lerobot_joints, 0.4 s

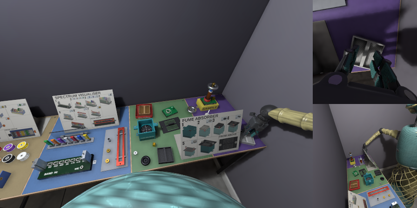R joints 102 71 45 91 -86 -57 -154, 662 -616 69, -1 0 -100, -15 -99 0, 42. Torso joints 831. Base. Head 6 46. Camera 131 7 849, 69 7 -72, 10 -99 0
{"j1.pos": 101.9, "j2.pos": 70.6, "j3.pos": 45.4, "j4.pos": 91.1, "j5.pos": -86.0, "j6.pos": -57.0, "j7.pos": -153.7, "grip.pos": 38, "t1.pos": 831.1, "forward.pos": 0.0, "left.pos": 0.0, "turn_left.pos": 0.0, "pan.pos": 5.8, "tilt.pos": 45.8}

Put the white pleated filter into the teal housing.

{"j1.pos": 100.8, "j2.pos": 70.4, "j3.pos": 44.7, "j4.pos": 91.0, "j5.pos": -86.2, "j6.pos": -55.3, "j7.pos": -153.6, "grip.pos": 38, "t1.pos": 831.1, "forward.pos": 0.0, "left.pos": 0.0, "turn_left.pos": 0.0, "pan.pos": 5.9, "tilt.pos": 45.9}
